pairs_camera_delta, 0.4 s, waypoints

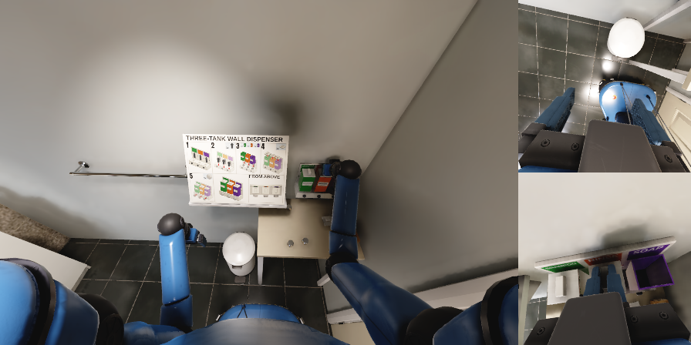R 323 -13 833, 3 -2 100, 100 3 -3, 13. L -289 305 750, 1 60 80, 100 2 -2, 94. Base. Camera 926, 0 -68 -74

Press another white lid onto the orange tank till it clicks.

R: position x=+0 y=+24 z=+24 rotation rx=-0.9 ry=-0.2 rz=-0.5 grip=-13 | L: position x=+0 y=+0 z=+0 | base forward=+0 left=+0 turn_left=+0.0
